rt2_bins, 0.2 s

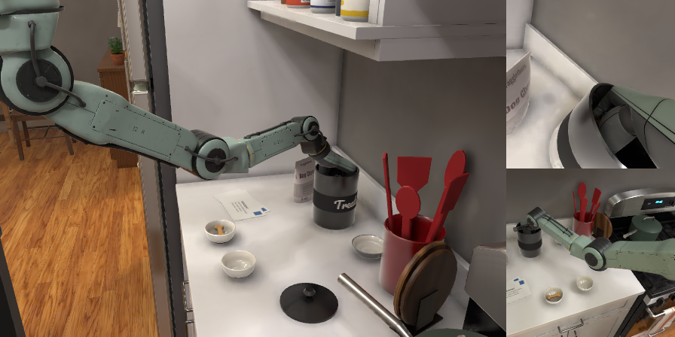R 795 368 87, 1 0 -100, 99 11 1, 17, tips 19 31 149, 20 81 150, 8 53 82, -13 50 73. Camera 283 -801 707, 20 90 -39, 98 -21 0

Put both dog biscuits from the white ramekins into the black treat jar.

0 128 127 161 128 128 128 217 128 128 128 128 128 128 128 128 129 128 127 129
